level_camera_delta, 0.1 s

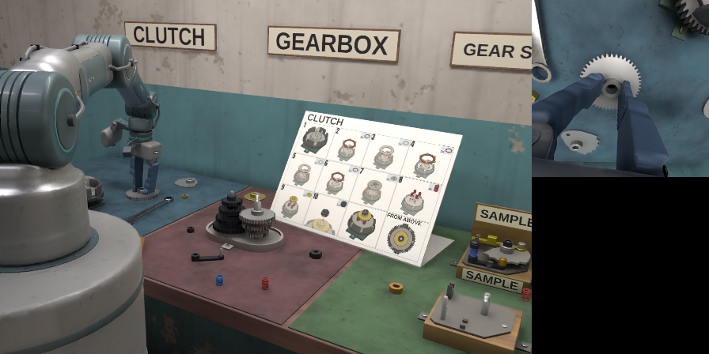R -358 476 1427, -10 99 7, -85 -12 52, 27. Base. Camera 497, 1 29 96, 100 -2 0

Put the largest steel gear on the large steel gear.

R500500500500500500473 B500500500
